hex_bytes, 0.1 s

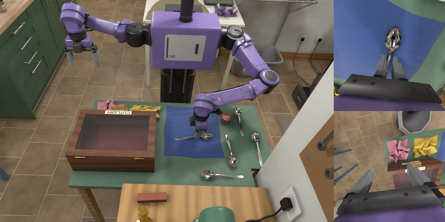R -334 620 848, 0 100 0, 100 0 1, 94. L 181 894 684, 0 100 0, 10 0 -99, 18. Base. Camera 931, 3 73 68, 100 -4 0

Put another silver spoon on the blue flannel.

80080080080080080000081F7F779F8097F478FC7D800800800
